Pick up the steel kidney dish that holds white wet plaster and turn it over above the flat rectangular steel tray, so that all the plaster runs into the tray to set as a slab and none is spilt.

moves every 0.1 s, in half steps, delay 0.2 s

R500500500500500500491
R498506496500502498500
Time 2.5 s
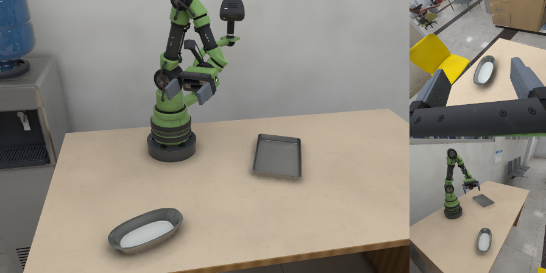C530 R484597467450523417417512554094

R496516488502504496483
R489532474502506492500
R481548460504510488491
R467566447504512482500
R455584433506516478491
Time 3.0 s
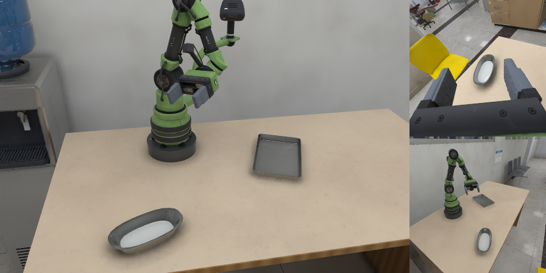C530 R483600464448525418418514556067

R442600425507518474500
R430614419511518470491
R422622422511518466500
R420628424511516462491
R425628430509516460500
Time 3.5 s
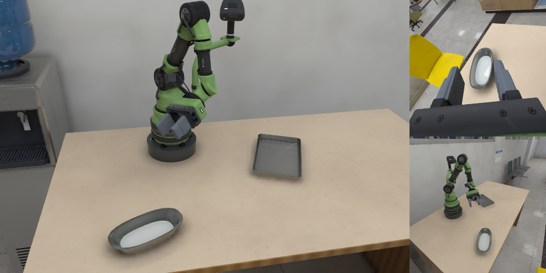C530 R472619450444537426428524565049

R431624435507514460500
R443612445505510464500
R455598453503508470500
R469578463504506476500
R481558472502504482500
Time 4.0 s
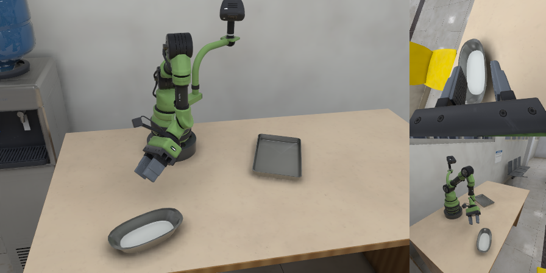C530 R458644436450555434444537574040

R490536482
R496520490500500494500
hold
hold
hold
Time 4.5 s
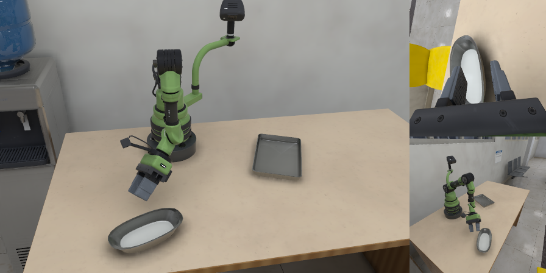C530 R455654431454561435449542575040

hold
R500506496
R500516492
R502530484
R502542478
R503550474
R503552474
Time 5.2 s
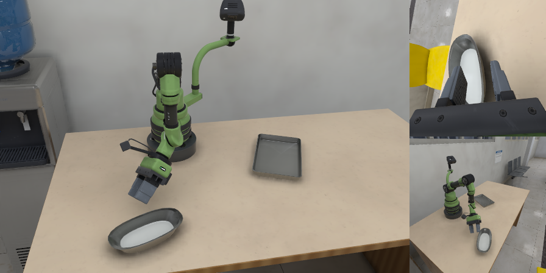C530 R455656430454561435450542575040

R504544478
R502532484
R502518490
R500508496
hold
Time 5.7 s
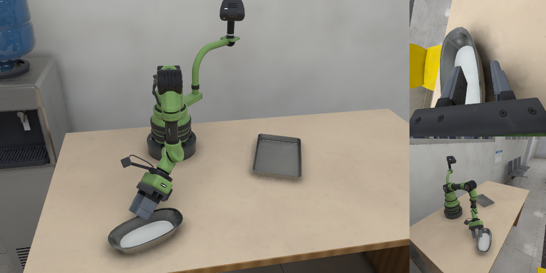C530 R455665425454561435450542575040

R500500500500500500460
hold
R500500500
hold
hold
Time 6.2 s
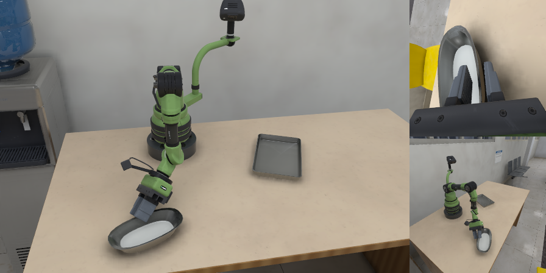C530 R455666425454561435450542575012

hold
hold
hold
R500490500
R502480500
R504464500
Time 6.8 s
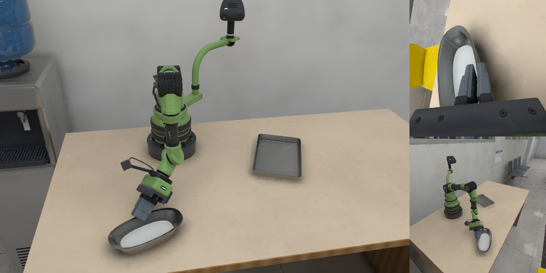C530 R455666425454561435450542575004

R512454502500498500500
R524450508500494500500
R540454511500488500500
R560462519498482500500
R581470524498476500500
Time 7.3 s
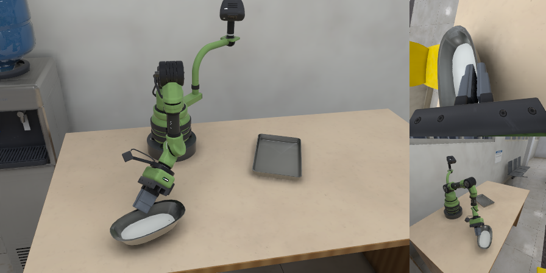C530 R458659425455561435448542575004

R599478534498470500500
R613484542500464498500
R621488552500462498500
R625488557500460498500
R625490565500460500500
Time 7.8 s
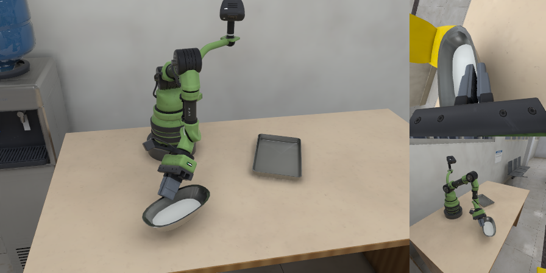C530 R476653432469561427435542563004

R625490569500458500500
R622494576500458500500
R620498578500458500500
R614502584500458498500
R612504588500458498500
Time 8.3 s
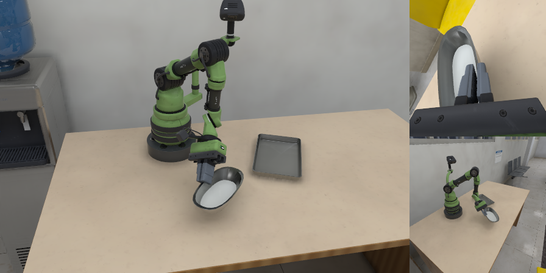C530 R501651445490561421419542542004

R608508594500458498500
R604510596500458500500
R598512598500458500500
R592510598502460500500
R582510592502462498500
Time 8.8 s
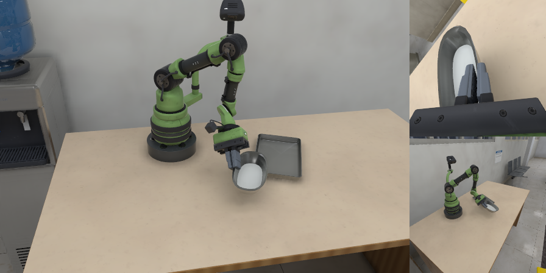C530 R523652464513561422411542517004

R570508585502466498500
R555506571500470498500
R545504559500476500500
R533502545500482500500
R525500534500488500500
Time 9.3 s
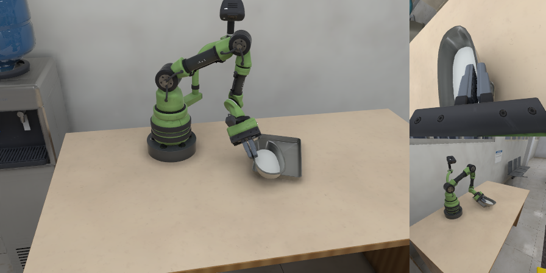C530 R538654481532561428409542495004

R514500520
hold
R502500502500498498500
hold
hold
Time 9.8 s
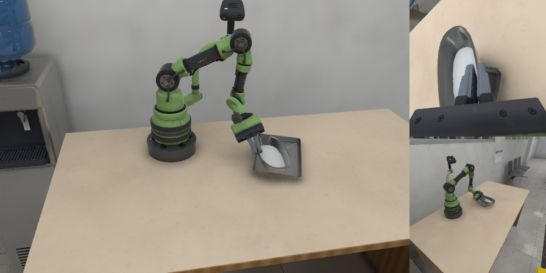C530 R542654486537561430410542489004

hold
hold
R502498498498498504500
R504496496496494508500
R508492492492488516500
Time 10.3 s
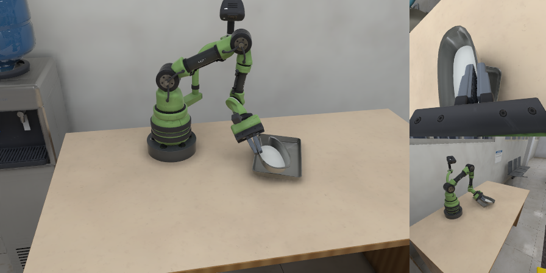C530 R542654486538561430410542488004

R512490490490482522500
R516488488485478528500
R520486486483476532500
R522484488479474532500
R524484490479474530500
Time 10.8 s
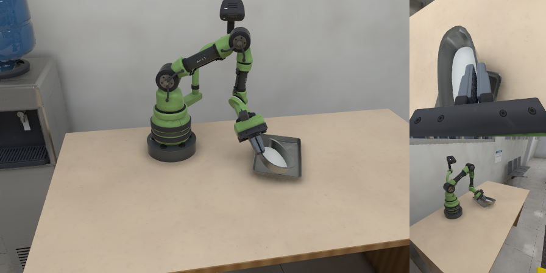C530 R544653484536561430407528476004

R522484492479476528500
R522484494481478526500
R520484498482482522500
R518486500482484518500
R516488502484486516500
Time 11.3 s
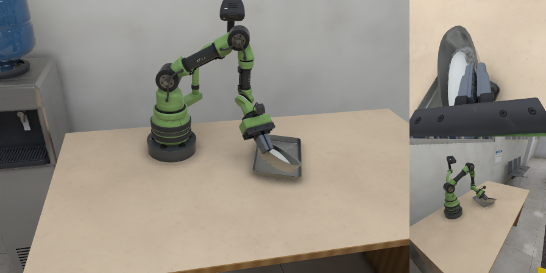C530 R549650482535559427409503458004

R514490502486488514500
R514490500488490512500
R512492500488490510500
R512492502488490510500
R512494504490490510500
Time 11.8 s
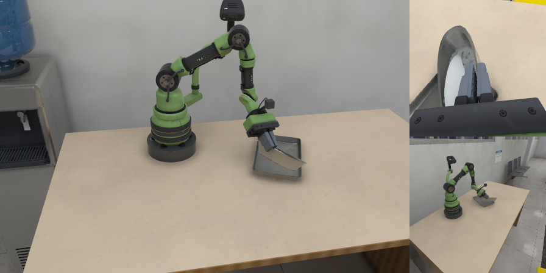C530 R552648482536555425414488450004

R512494504490490510500
R512494504490490510500
R512494504488492510500
R512494504488492510500
R512494504488492510500
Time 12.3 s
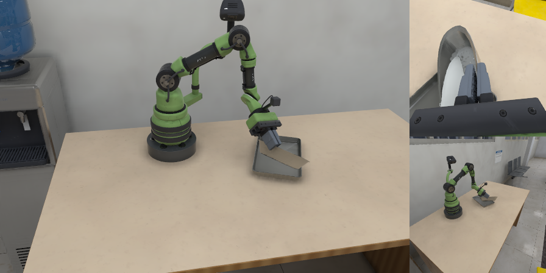C530 R554646483537552423419477446004

R512494504488490510500
R512494506486490510500
R512494506486490510500
R512494508486490510500
R512494508486490510500
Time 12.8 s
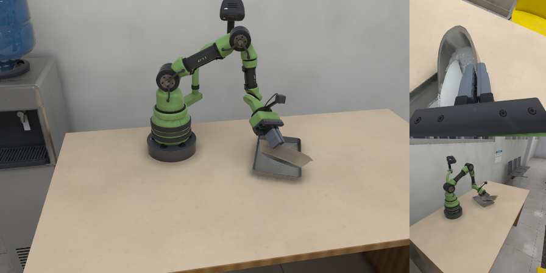C530 R557645484538548421425466443004

R512494508486490510500
R514496510484490510500
R514496512482488512500
R516496514482488512500
R516494514480486512500
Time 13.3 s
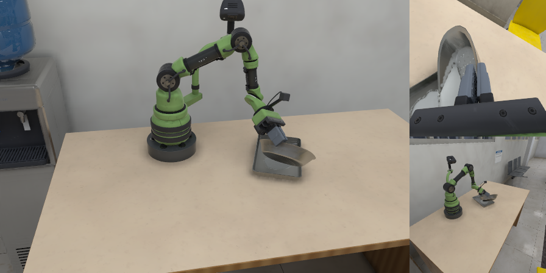C530 R559644485540543419432455442004

R516494516478486514500
R516494520476486516500
R516496522474486517500
R517496526470484519500
R517496530466482521500
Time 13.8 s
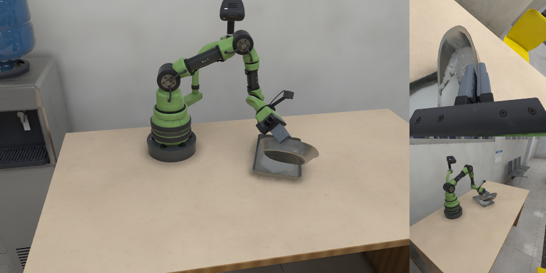C530 R563643489544535417443440444004

R519492538460482525500
R519492544457482529500
R519492552449480531500
R515492558443480533500
R513496562439480533500
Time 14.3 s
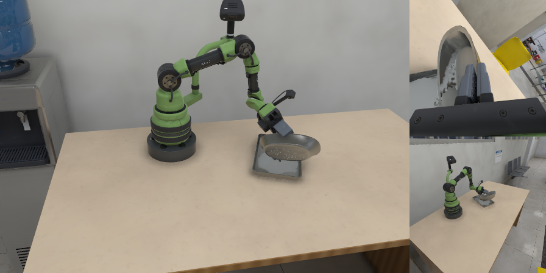C530 R566642496549521416461418457004

R509502562439484533500
R505508558441486529500
R503512552445488525500
R501512542452490519500
R501508534460492515500
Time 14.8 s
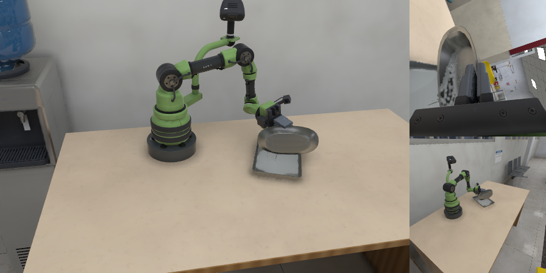C530 R569642508558498418486401493004

R499504526470494511500
R498498518478494508500
R498498510486496504500
R500498504
hold
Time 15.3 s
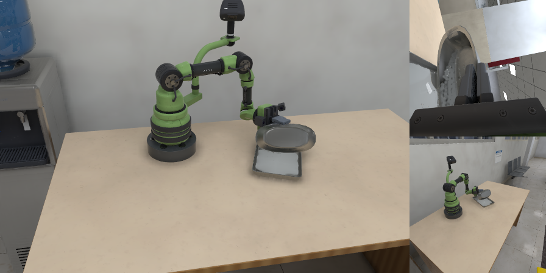C530 R569643514563484424495402517004

hold
hold
hold
hold
hold
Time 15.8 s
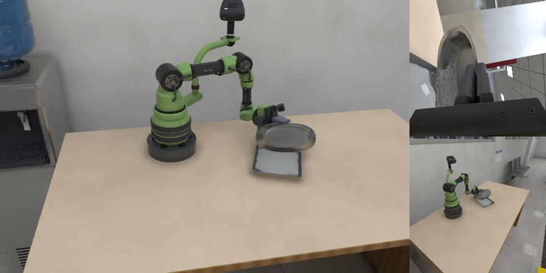C530 R569643514563483425495402518004

hold
R500502494506502498500
R500502488516504496500
R502498476528506491500
R501494466540508487500
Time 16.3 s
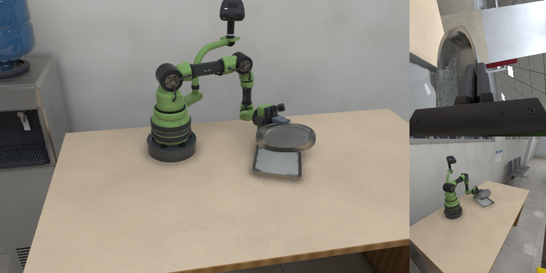C530 R569643514563484424495402517004

R499488452552512479500
R497486442561514473500
R493490434567518467500
R489496430571520463500
R481504428571524459500
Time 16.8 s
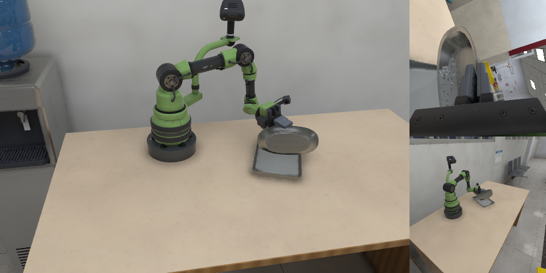C530 R569642506557502418482403485004

R477508430571528457500
R469512435569532455500
R465512439567534455500
R457512445565538455500
R449514451563540455500
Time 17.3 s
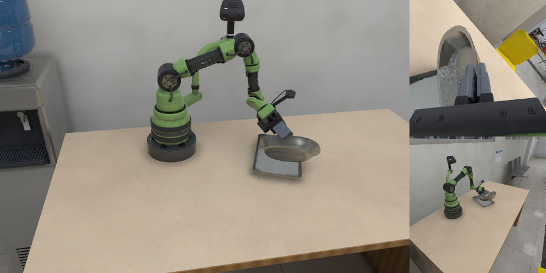C530 R564643491546530416450431448004

R441516451559546455500
R431518449553550455500
R421518442547554453500
R413516436541558451500
R403514428535562451500
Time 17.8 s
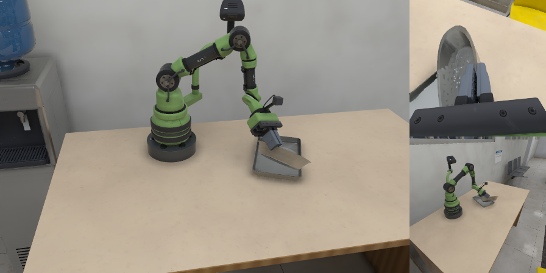C530 R553646481535552422418476448004

R394510422529566453500
R386510414521568456500
R378508410515570460500
R370508407509572462500
R366506407505572466500
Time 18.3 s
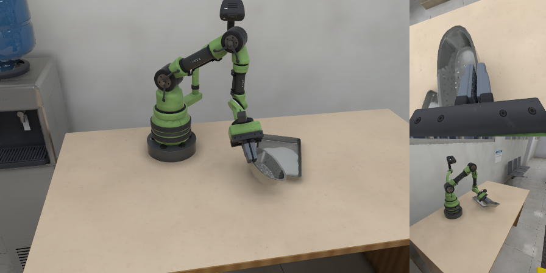C530 R532649465519560422402515488004

R360508407501570470500
R356508409497568474500
R352510411496566478500
R350512415496562484500
R348512421496558490500
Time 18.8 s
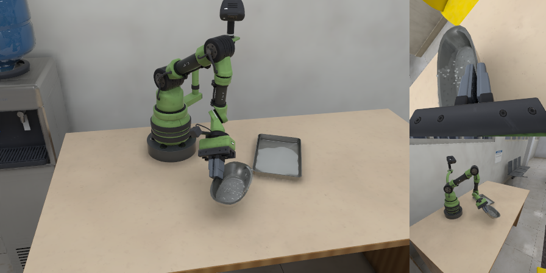C530 R504651446494561421414536535004

R350514427496554494500
R357514437498548498500
R369514445498542500500
R385518456498536502500
R401524466498530502500
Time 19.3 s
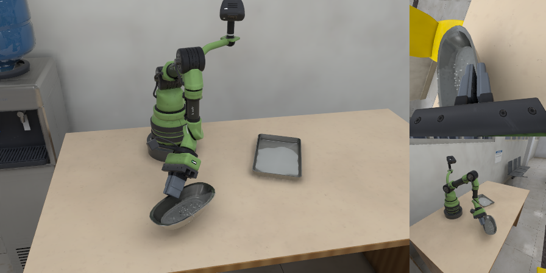C530 R474654431468561428436542564004

R423532476500524502500
R444538483500518500500
R468542491
R484542494
R496536498
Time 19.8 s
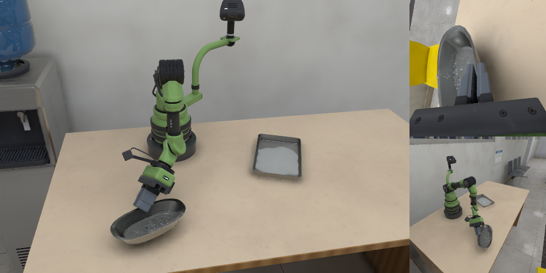C530 R456660425455561435449542575004

R500528500
R500518500
hold
hold
hold
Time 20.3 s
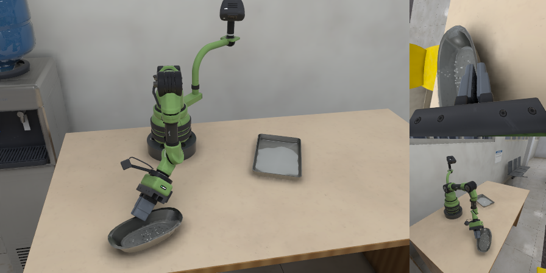C530 R455666425454561436450542576004

R500500500500500500536
hold
hold
hold
R500498500
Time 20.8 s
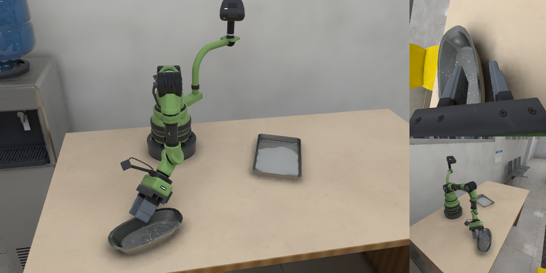C530 R455666425454561435450542576040

R500488506
R500476512
R500456522
R503438532
R505420542
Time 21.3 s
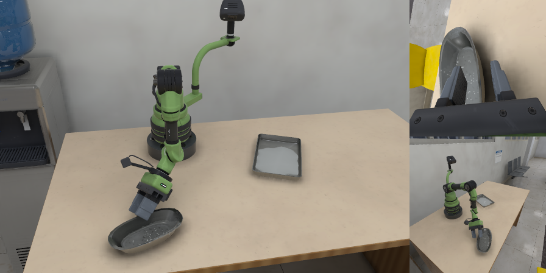C530 R455664426454561435450542576040

R509408550
R511408550
R513416546
R511434536
R509452526
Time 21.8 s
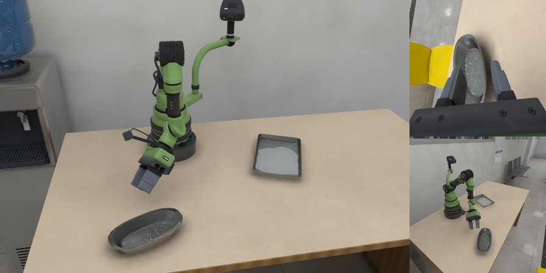C530 R457647435454561435450542575040

R506472514
hold
hold
hold
hold
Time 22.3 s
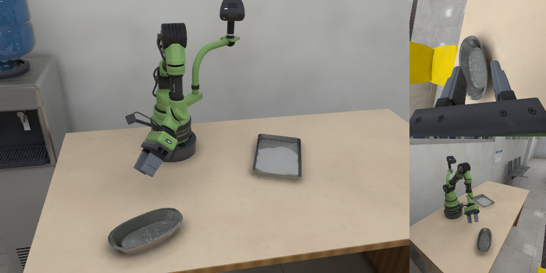C530 R458639439454561435450542576040

hold
hold
hold
hold
hold
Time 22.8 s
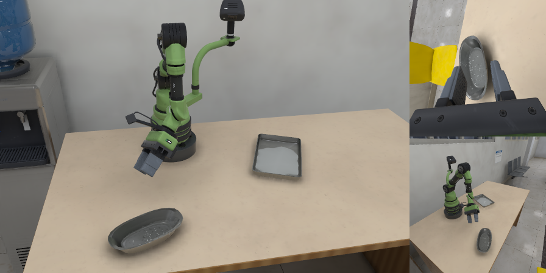C530 R458639439454561435450542576040

hold
hold
hold
hold
hold
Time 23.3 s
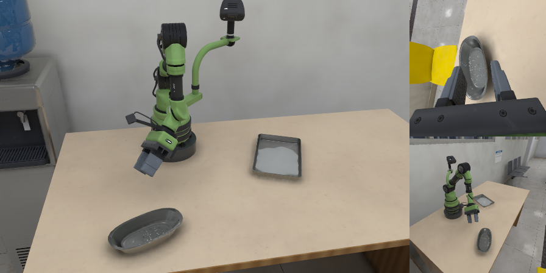C530 R458639439454561435450542576040

hold
hold
hold
hold
hold
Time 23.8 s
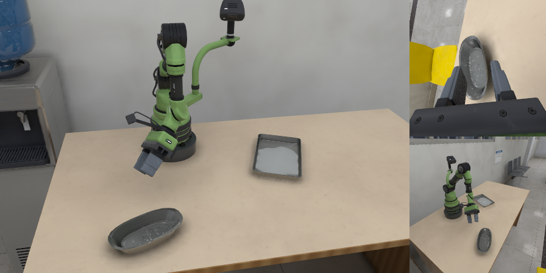C530 R458639439454561435450542576040

done
